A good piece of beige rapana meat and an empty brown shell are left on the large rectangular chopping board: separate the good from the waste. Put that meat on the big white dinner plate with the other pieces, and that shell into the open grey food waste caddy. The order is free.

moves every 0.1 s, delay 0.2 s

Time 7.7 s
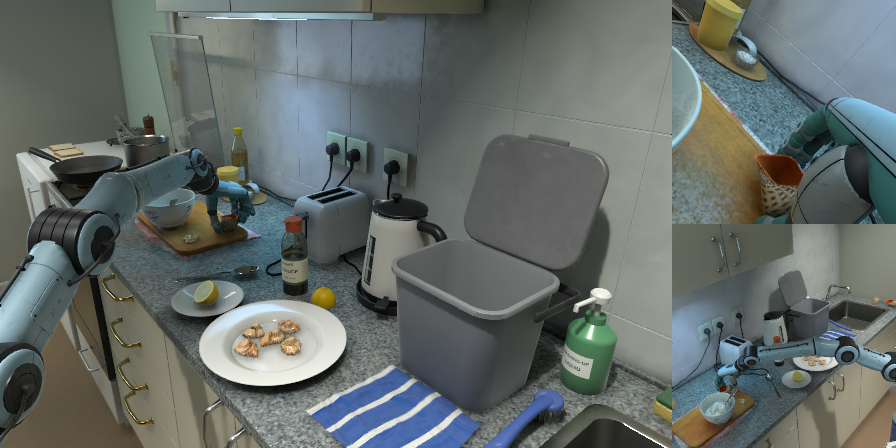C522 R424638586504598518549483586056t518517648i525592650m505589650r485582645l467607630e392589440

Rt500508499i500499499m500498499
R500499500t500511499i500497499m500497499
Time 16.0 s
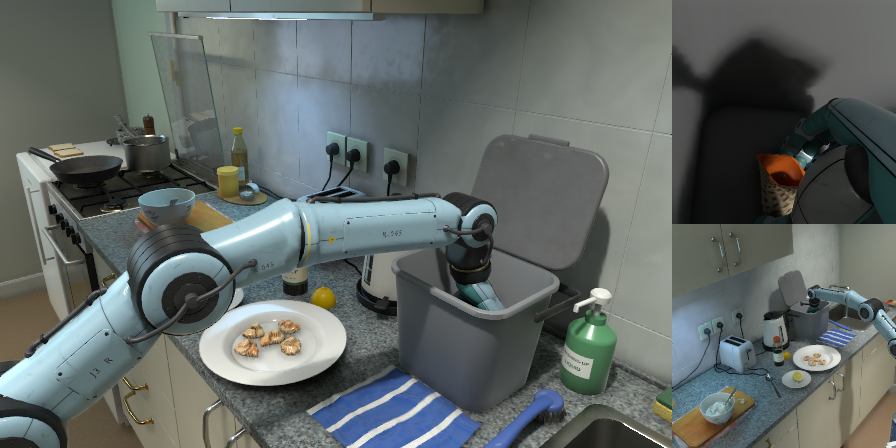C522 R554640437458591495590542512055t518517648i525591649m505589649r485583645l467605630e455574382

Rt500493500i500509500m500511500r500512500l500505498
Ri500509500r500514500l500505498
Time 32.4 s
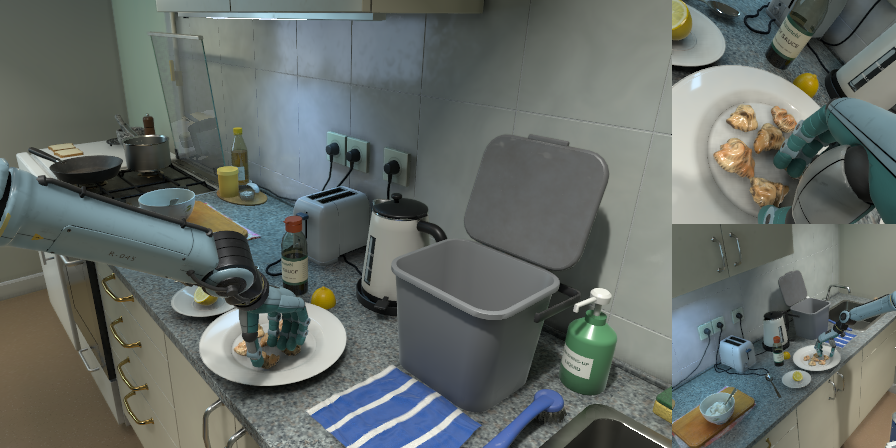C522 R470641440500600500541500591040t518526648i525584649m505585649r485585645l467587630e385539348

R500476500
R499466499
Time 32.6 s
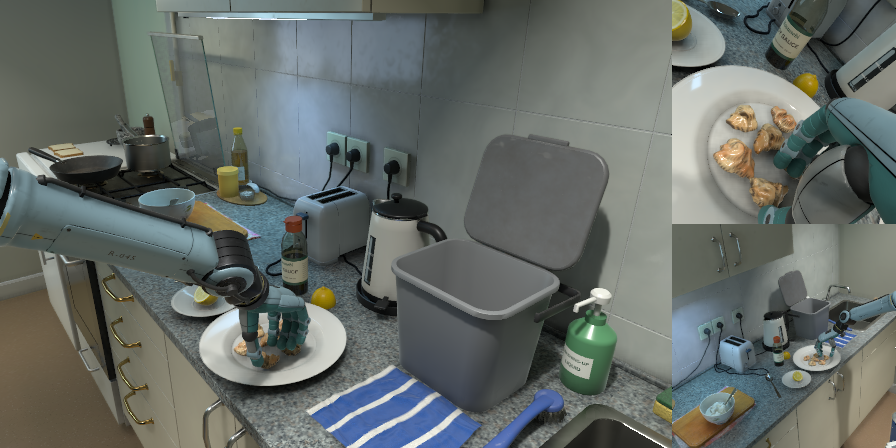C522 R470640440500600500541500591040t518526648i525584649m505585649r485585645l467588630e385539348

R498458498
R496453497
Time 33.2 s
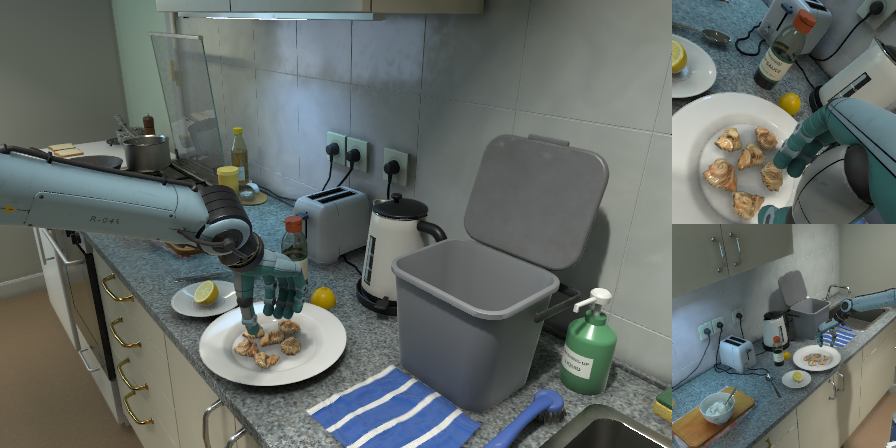C522 R469622439500600500541499591040t518526648i525585649m505585649r485585645l467588630e380537343

R494476495
hold
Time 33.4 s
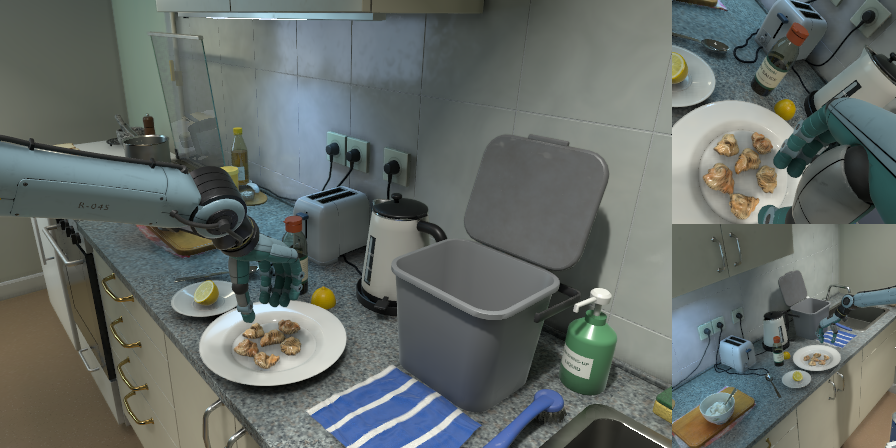C522 R467616438500600500541500591040t518526648i525585649m505585649r485585645l467588630e377536341

hold
hold
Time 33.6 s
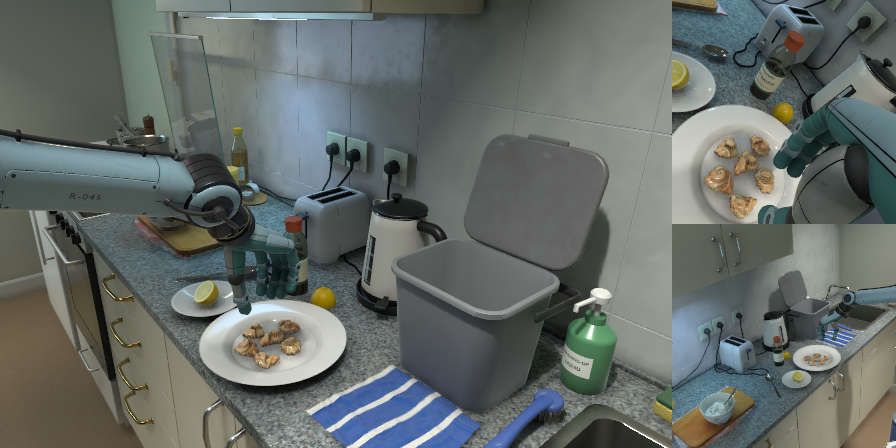C522 R466612437500600500541500591040t518526648i525585649m505585649r485585645l467588630e375536340

R499499500
hold
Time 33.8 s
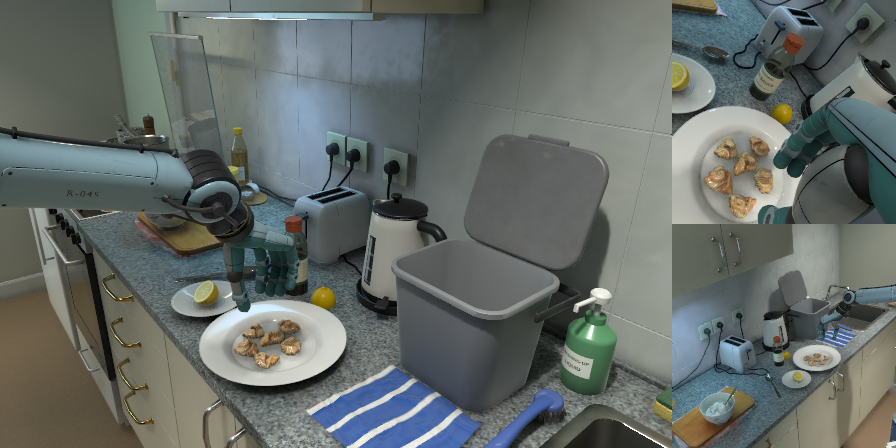C522 R466611437500600500541500591040t518526648i525585649m505585649r485585645l467588630e375536340

hold
hold
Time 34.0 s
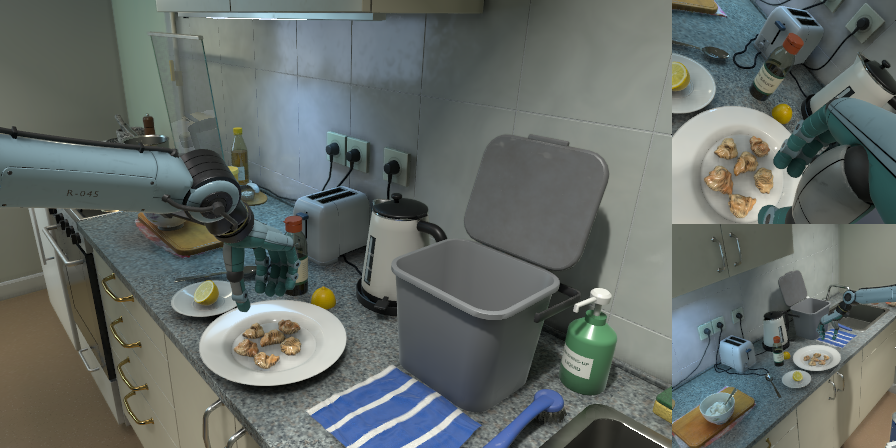C522 R466611437500600500541500591040t518526648i525585649m505585649r485585645l467588630e375536339

hold
hold
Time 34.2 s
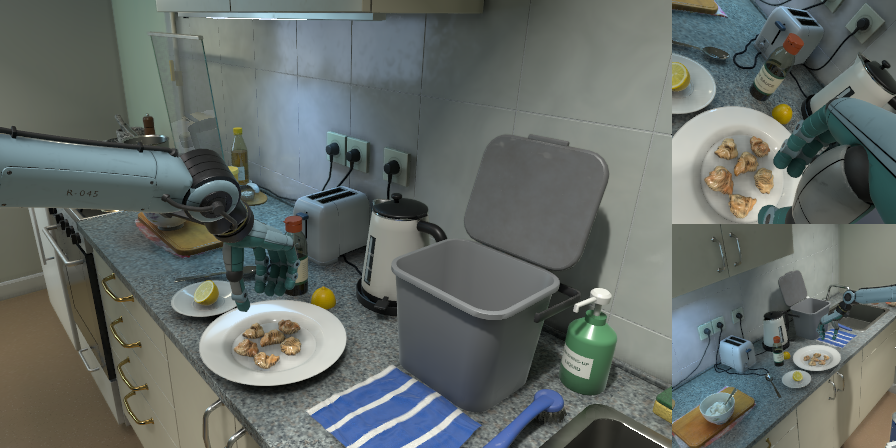C522 R466611437500600500541500591040t518526648i525585649m505585649r485585645l467588630e375536339

hold
hold
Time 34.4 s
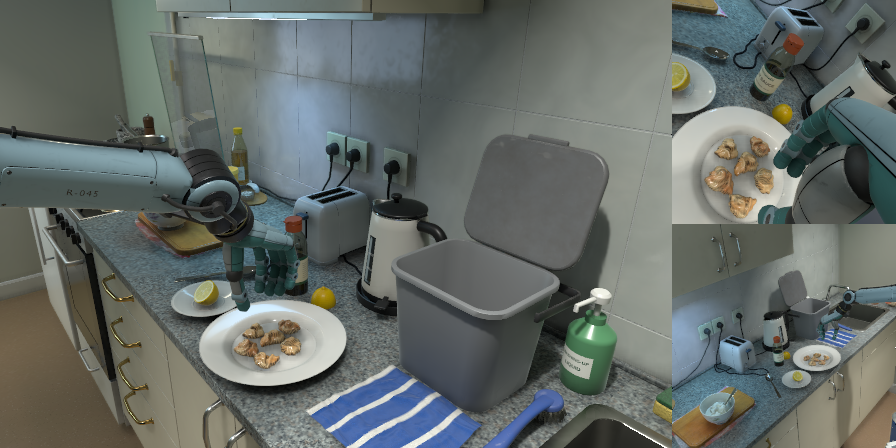C522 R466611437500600500541500591040t518526648i525585649m505585649r485585645l467588630e375536339

hold
hold
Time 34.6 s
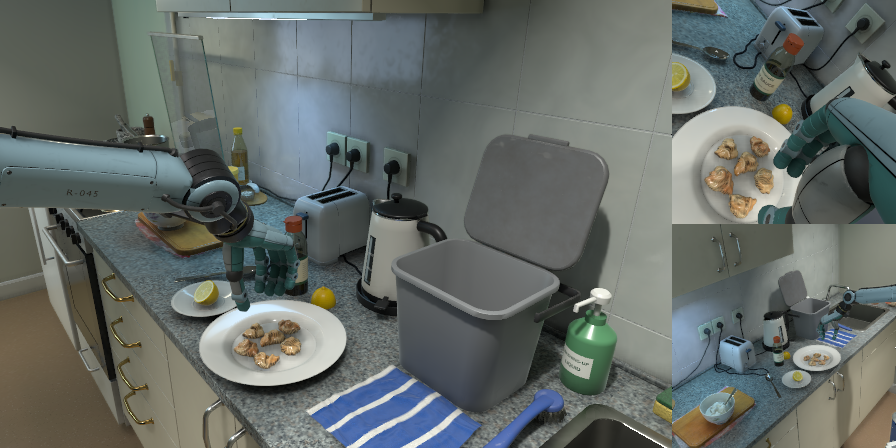C522 R466611437500600500541500591040t518526648i525585649m505585649r485585645l467588630e375536339

done
